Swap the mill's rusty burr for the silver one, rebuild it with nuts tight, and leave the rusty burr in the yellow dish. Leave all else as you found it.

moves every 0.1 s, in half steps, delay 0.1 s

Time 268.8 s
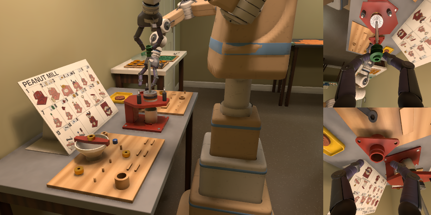C521 R481585550471591469573500431064t500460646i500540646e539496604 L489531500489590541403500474027t500521646i500478646e490459418

hold
L501504496
L499512494502498500500
L499516494
L501518496
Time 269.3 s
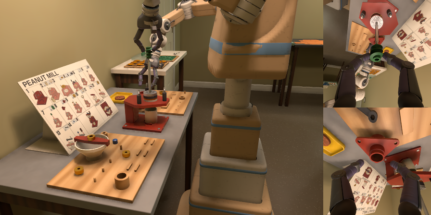C521 R481585551471591469573500431064t500460646i500540646e539496604 L489533499489590542404501473027t500521646i500478646e489461417

L503520497
L504518499
L504516499
L501512498
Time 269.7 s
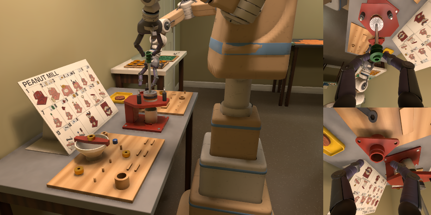C521 R481585551471591469573500431064t500460646i500540646e539496604 L489538499489590542404501473027t500521646i500478646e488464418

L501506498
hold
hold
hold
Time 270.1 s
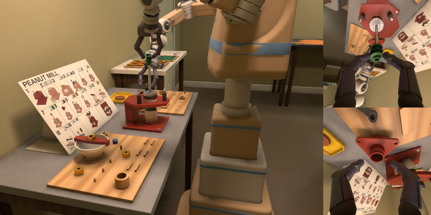C521 R481585551471591469573500431064t500460646i500540646e539496604 L489539499489590542404501473027t500521646i500478646e487464418

R499506496 L501508498
R497518495 L501520498
R494528491500498500500 L501536498500498500500
R491534490 L501548498e492524510
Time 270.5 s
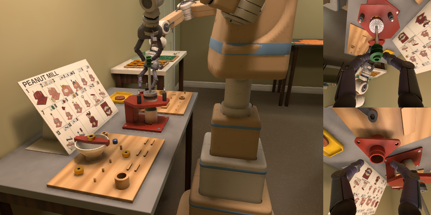C521 R480589550471591469573500432064t500460646i500540646e537499603 L489544499489590542404501473027t500521646i500478646e486467419

R491530488 L501556498e490532511
R496520491 L501554498
R499508494 L503556497
L503556497
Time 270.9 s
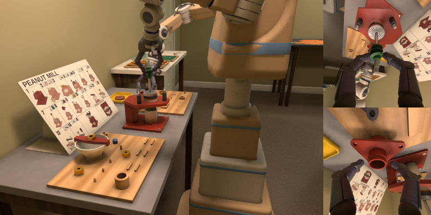C521 R478594548472591469573500432064t500460646i500540646e535502600 L489556499489590542404501472027t500521646i500478646e484475420

L503550497
L503542497
L501532498
L502520500
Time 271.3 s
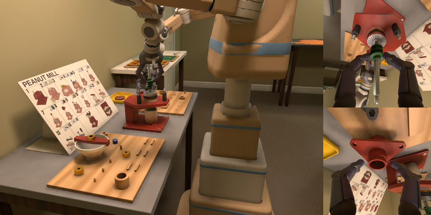C521 R478594548471591469573500432064t500460646i500540646e535502600 L489566499489590542404501473027t500521646i500478646e483482421

L501514498
L501508498
L501504498
hold
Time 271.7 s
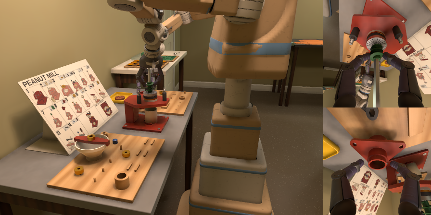C521 R478594548471591469573500432064t500460646i500540646e535502600 L489569499489590542404501472027t500521646i500478646e482484422

hold
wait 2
R502500500
hold
hold
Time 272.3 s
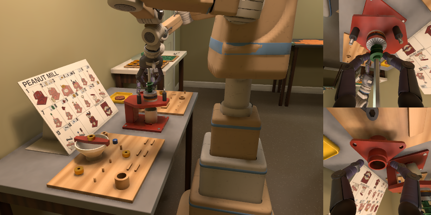C521 R478595548471591469573500432064t500460646i500540646e535503600 L489569499489590542404501472027t500521646i500478646e482484422

hold
Rt500505500i500495500 Lt500493498i500510497
Lt500499500i500501500
Lt500502500i500498500
Rt500505500i500495500 Lt500504500i500496500
Ri500495500 Lt500512500i500490500
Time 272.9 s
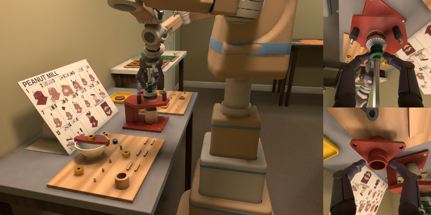C521 R478595548471591469573500432055t500464646i500536646e535503600 L489569499489590542404501472031t500523646i500475646e482484422

Rt500504500 Lt500512500i500489500
Rt500504500i500496500 Lt500508500i500494500
Rt500504500i500496500
Rt500504500i500501500
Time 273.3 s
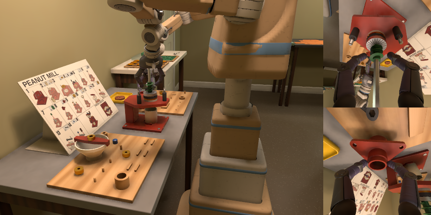C521 R478594548471591469573500432045t500470646i500531646e535502600 L489569499489590542404501472051t500534646i500466646e482485422

Ri500495500
Rt500505499i500491499
Ri500490498
Rt500505499i500491498
Rt500506499i500491498
Rt500507499i500490498
Ri500489498
Rt500508498i500487497 L503492497
Rt500509498i500485497 L504486493
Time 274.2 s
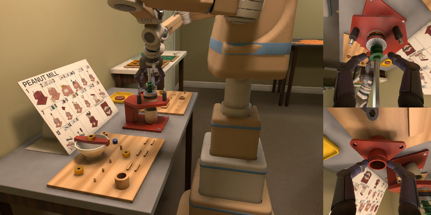C521 R478594548471591469573500432040t500472646i500529646e535502600 L489568499489590542404501472051t500534646i500467646e482484422

Rt500510497i500484496 L505474486
Rt500511497i500483496 L506462482
Rt500512497i500482495 L506460482
Rt500513497i500480495 L504470484
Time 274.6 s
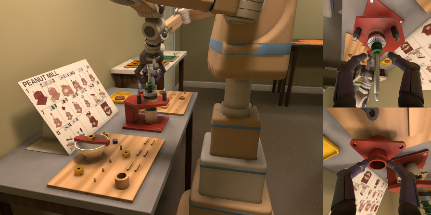C521 R478594548471591469573500432039t500473646i500529646e535502600 L490562496489590542404501472051t500534646i500467646e483480418

R502494500t500513496i500479494 L504482491
R502488500t500514496i500478494 L503490495
R501476498t500516495i500476493
R501462498
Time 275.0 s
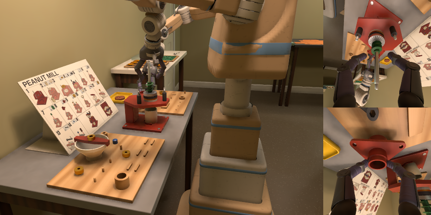C521 R478592548471591469573500432039t500473646i500528646e536501601 L490560495489590542404501472051t500534646i500467646e483478417

R501460498t500517494i500474491e501474504
R501464498t500518494i500473491e496476499
R501474498t500519494i500472490
Rt500520493i500471489
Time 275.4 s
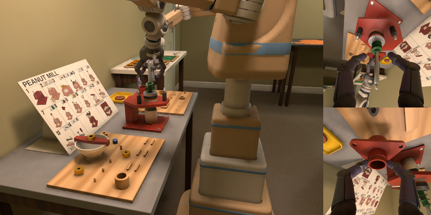C521 R478586548471591469573500432038t500473646i500528646e536497602 L490560495489590542404501473051t500534646i500467646e483478417

R502494500t500521493i500469489
Ri500468488
Rt500522492i500468487
R501490498 L502498491498498500500t500495500i500505500
